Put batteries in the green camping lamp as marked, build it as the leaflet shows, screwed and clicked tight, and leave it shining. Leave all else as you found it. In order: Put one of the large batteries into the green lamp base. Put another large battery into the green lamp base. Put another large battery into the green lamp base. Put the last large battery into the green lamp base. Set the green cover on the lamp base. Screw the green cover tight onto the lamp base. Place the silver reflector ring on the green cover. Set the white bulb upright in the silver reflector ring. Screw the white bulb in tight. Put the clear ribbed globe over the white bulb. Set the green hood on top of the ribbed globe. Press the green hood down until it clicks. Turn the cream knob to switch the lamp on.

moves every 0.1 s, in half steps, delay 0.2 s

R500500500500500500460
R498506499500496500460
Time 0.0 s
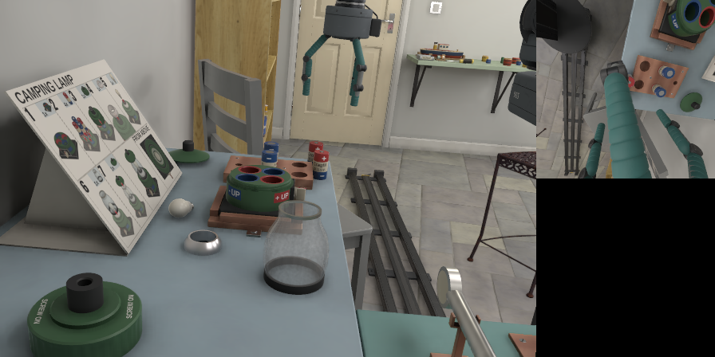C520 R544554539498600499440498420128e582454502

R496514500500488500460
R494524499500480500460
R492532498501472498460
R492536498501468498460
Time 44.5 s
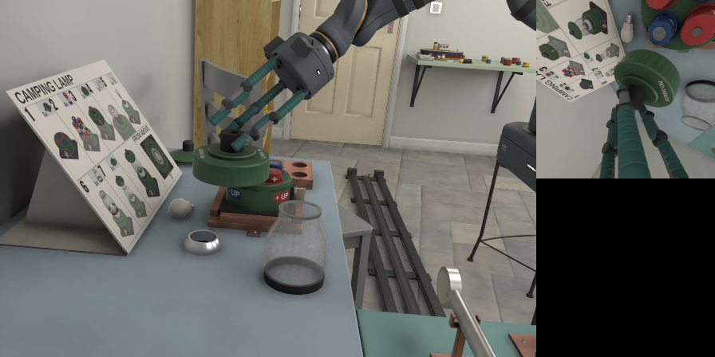C520 R491554457431562462554579531046e593485469

R539504577
R533508565
R525512552
R514522530
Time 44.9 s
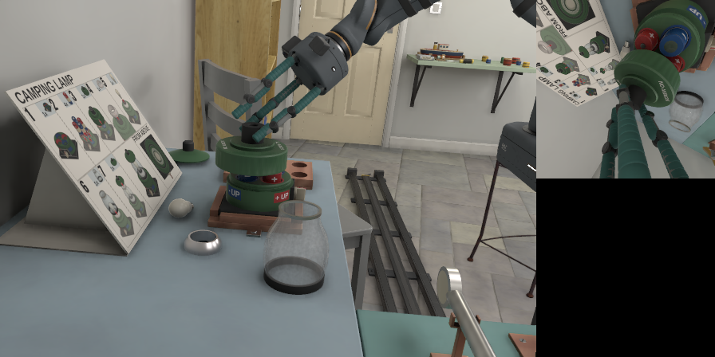C520 R500555475431562462554579531046e597484478

R505530512
R502530501e488506505
R500526500e489504503
R498522499e489506503
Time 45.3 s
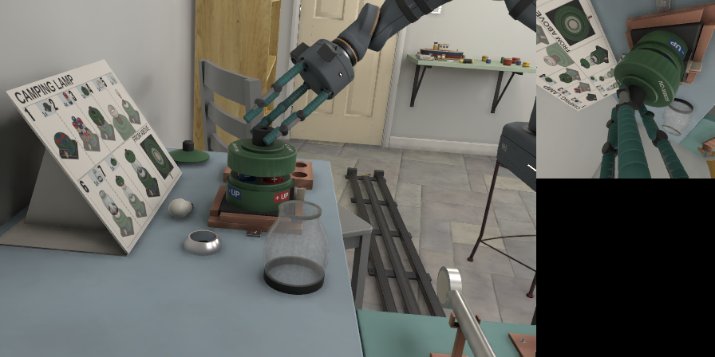C520 R502561479431562462554579531046e596486481

R500518500e489502503
hold
hold
hold
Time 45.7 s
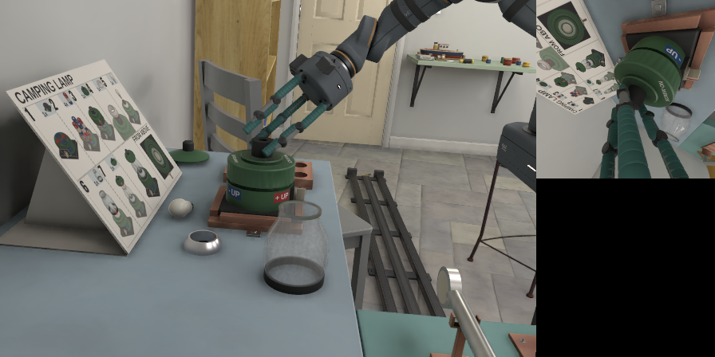C520 R501564479431562462554579530046e594486482

R500506500
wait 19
R500506500501500498516
hold
hold
hold
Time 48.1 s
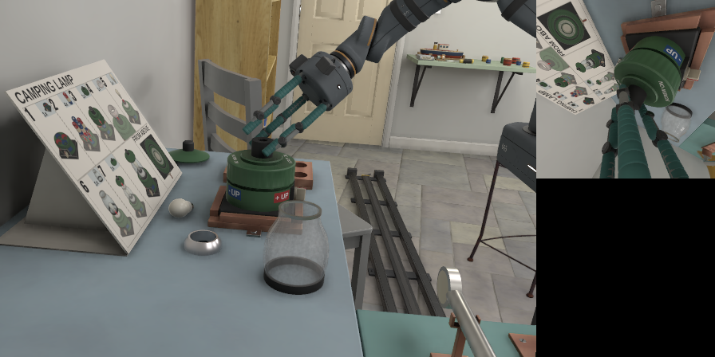C520 R501564479431562462554578530048e594486482

R503500499
hold
hold
R500500500505498491500
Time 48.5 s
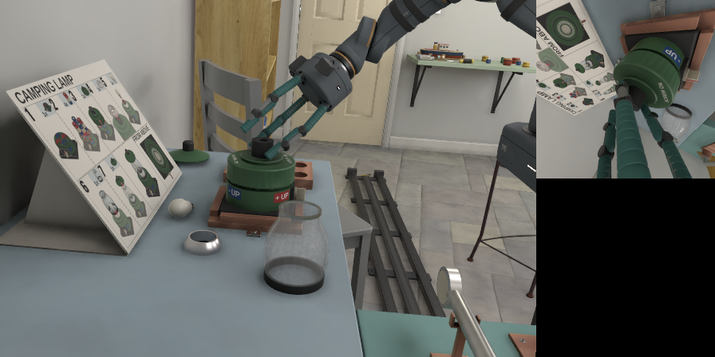C520 R501565479431562463554578531061e594486481

R500498500509498482500
R498498499517500473500
R500498500521500464500
R500500500524500459500
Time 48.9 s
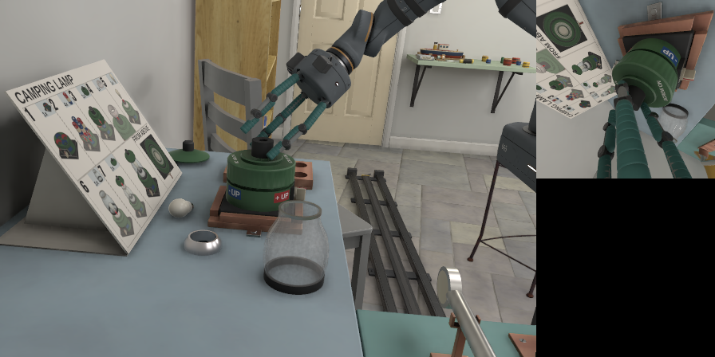C520 R502565479438570465561571535062e591482479

R501504503523500456500
R502506505523500456500
R503510506525500457500
R507512504524500459500
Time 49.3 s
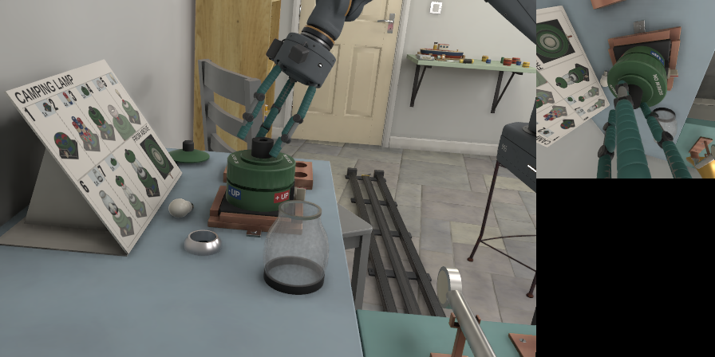C520 R502565479468593481581537546062e578478474

R505512503522500462500
R504510502517500473500
R502508501510500481500
R504504500506500489500
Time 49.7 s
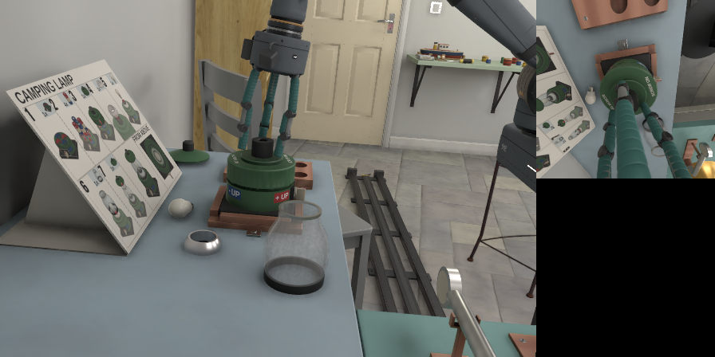C520 R503567480493600496587509549062e564483473

R502502501503500495500
hold
hold
hold
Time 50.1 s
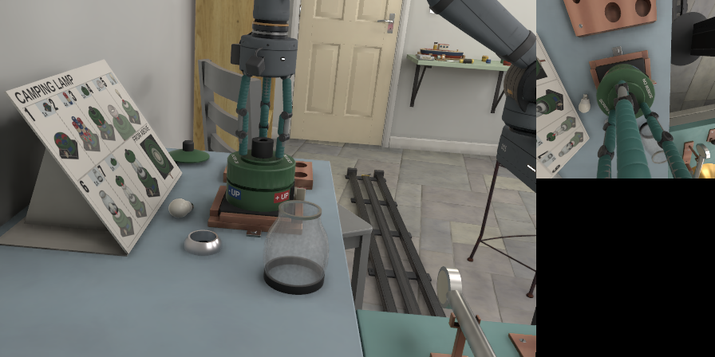C520 R503568481500600500587500549062e561485473

R499500497500492500485
R499500497500454500500
R500500500500414500500
R501500503500398500500
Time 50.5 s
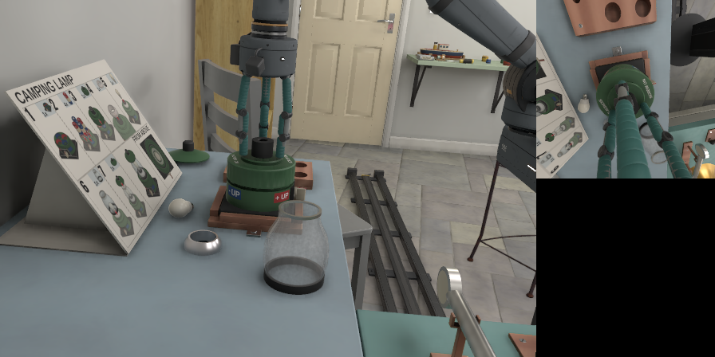C520 R503568480500600500579500561056e561485473

R500500500500394500500e501492503
R500500500500394500500
R500502500500394500500
R500500500501392498500
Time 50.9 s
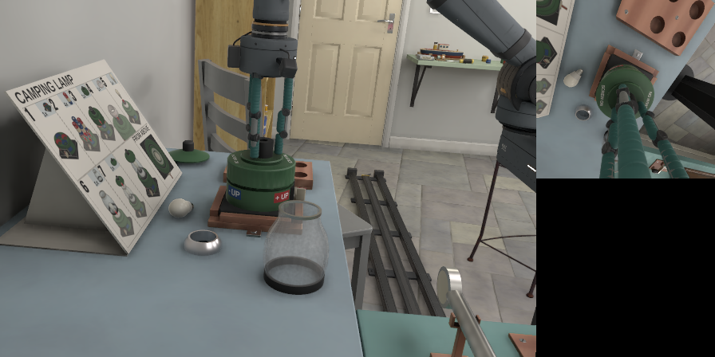C520 R503568480500600500512500599047e561482474

R500500500501392498500
R500500500498394499500
R500500500498402499481
R499500502500440500500
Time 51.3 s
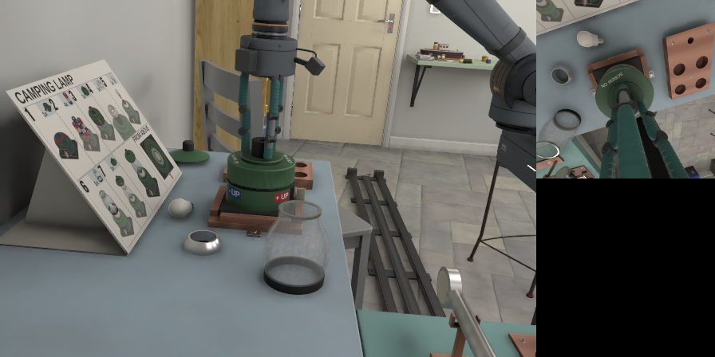C520 R503568480500600500444500583047e560480476

R500500500500488500500
R500500500500542500500e500510491
R499500502500586500500
R500500500500606500500
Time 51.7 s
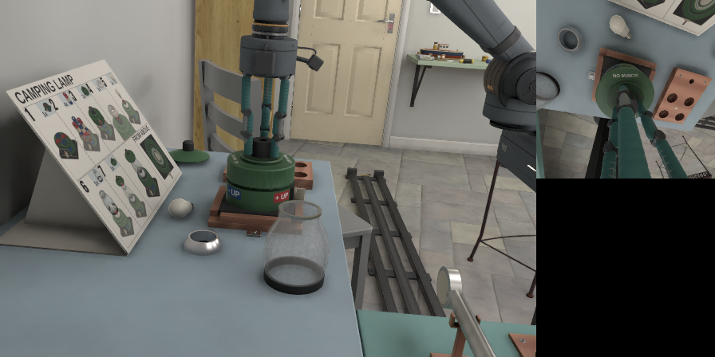C520 R503568480500600500422500562040e560480476

R500500500500608500500
R500500500500608500500
R500500500500606500500
R500500500500608500500
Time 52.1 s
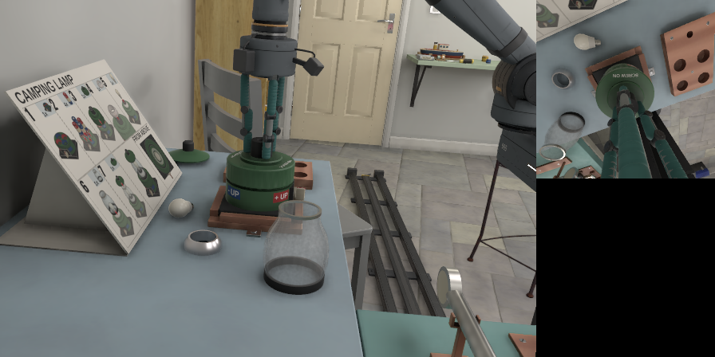C520 R503568480500600500488500599039e560482474

R500500500500608500500
R500500500502606501500e506516489
R500500500502606501500
R500500500502608501500
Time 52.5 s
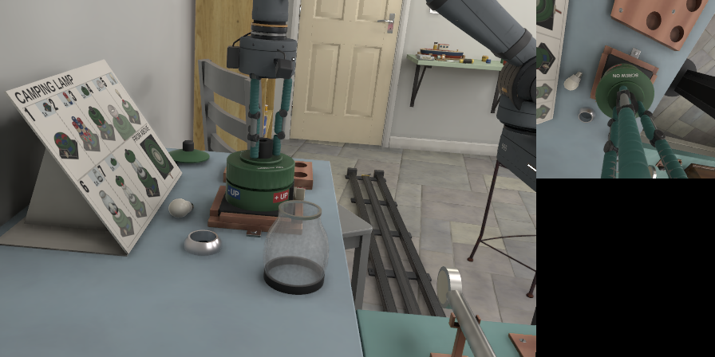C520 R503568480500600500564500577039e561485473

R500500500502606501500
R500500500502606501500
R500500500502606501500
R500500500502606501500
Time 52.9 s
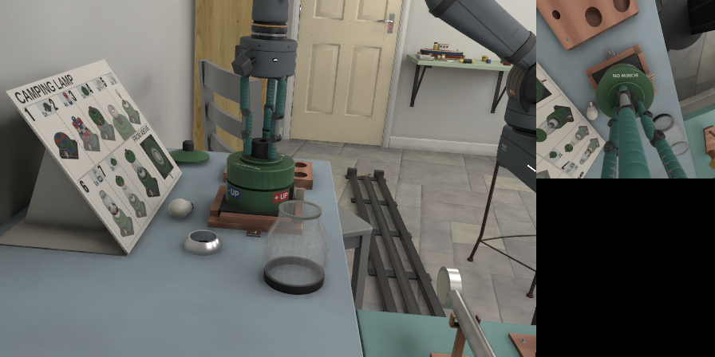C520 R503568480500600500600500506039e561488472

R500500500502608501500e502518492
R500500500502608501500
R500500500502608501500
R500500500502606501500
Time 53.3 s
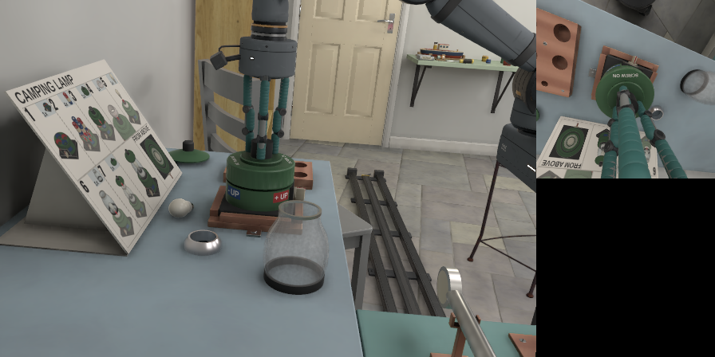C520 R503569480500600499573500431039e561491471

R500500500502606501500
R500500500502606501500
R500500500502600501500e501522494
R500500500502562501500
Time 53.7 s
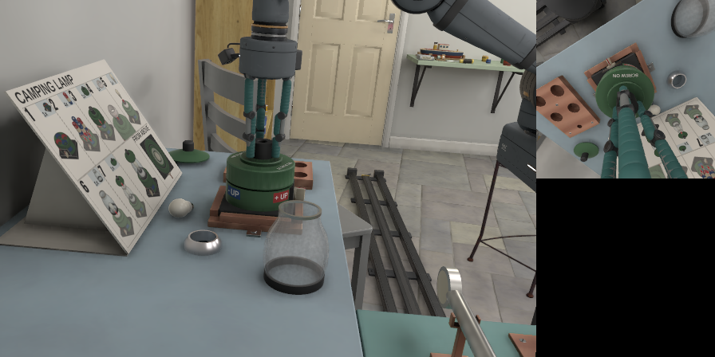C520 R503569480500600499490499401039e561494471

R500500500502522501500
hold
hold
R500500500502498501510
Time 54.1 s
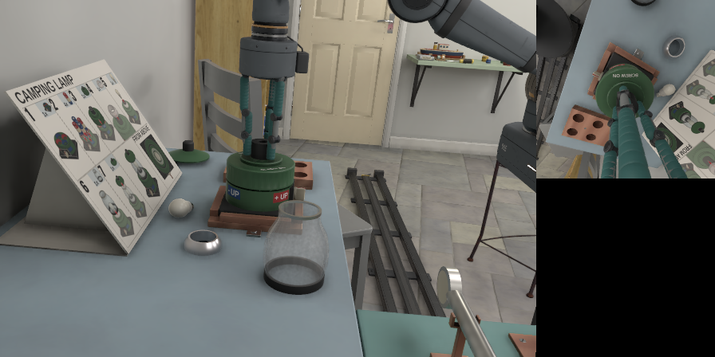C520 R503569480500600499462499407039e561496470

R500500500500498500508
hold
hold
R500500500502494501500
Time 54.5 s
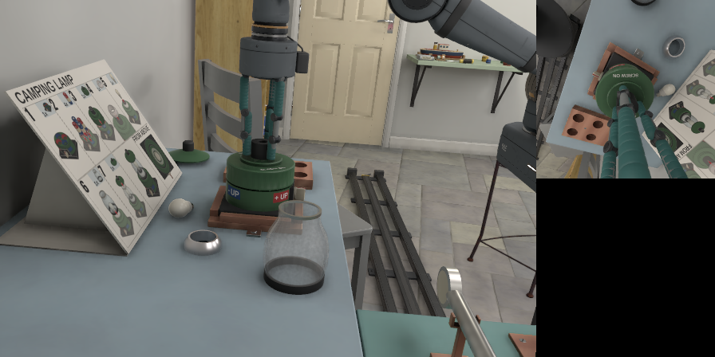C520 R503569480500600499463499407047e561496471

R500500500502456501500
R500500500501414498500
R500500500501396498500
R500500500500392500500
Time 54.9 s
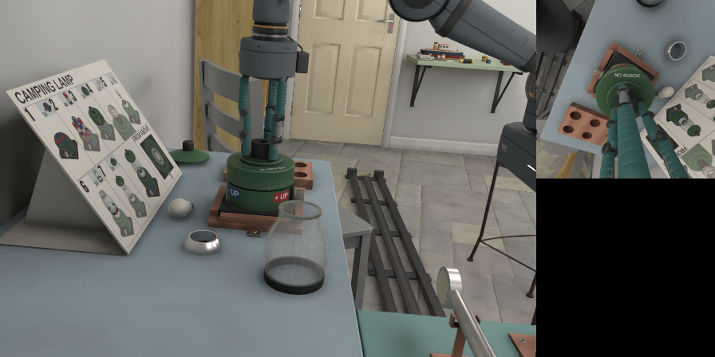C520 R503569480500600500486500401047e561495470

R500500500500392500500
R500498500500392500500
R500500500500392500500e502492501
R500500500500392500500
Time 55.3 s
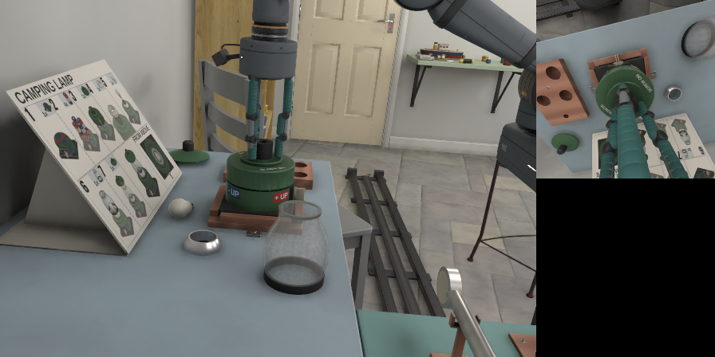C520 R503569480500600500570500429047e561490471

R501500498498394499500
R500500500500394500500
R499500502500392500500
R500500500501392498500
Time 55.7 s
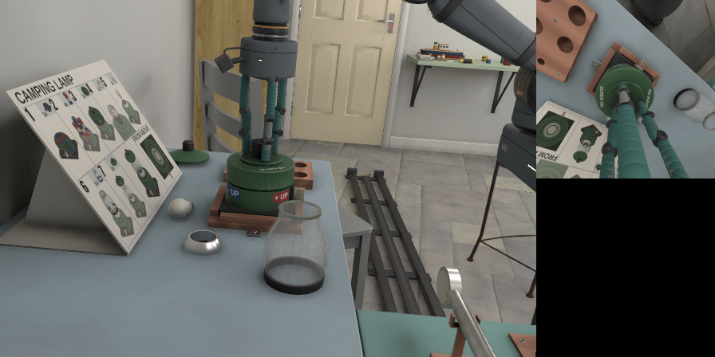C520 R503569480500600500600500492047e561488472

R500500500501392498500
R500500500500392500500
R499498502498394499500
R502500501498394499500
